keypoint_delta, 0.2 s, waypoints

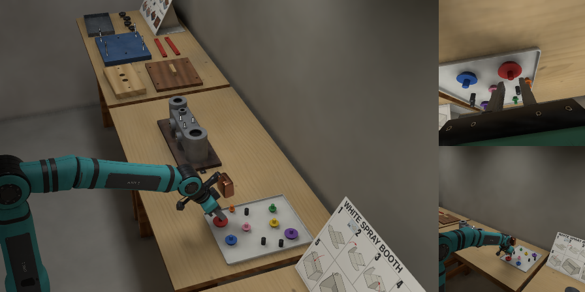R 0 1292 1395, 48 85 22, -41 0 91, 30. Camera 2167, 0 58 81, 100 0 0

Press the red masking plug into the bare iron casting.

R500517500
